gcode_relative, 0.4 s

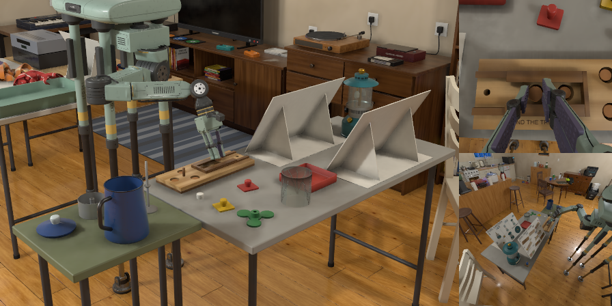R 690 -57 66, 40 1 -92, 1 -100 -1, 23. Base. Camera 2292 -1502 920, -68 64 -37, 69 73 0

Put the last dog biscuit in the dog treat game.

G91 G1 X0.0 Y0.0 Z-10.1 A-0.2 B-0.2 C0.0 S37.8
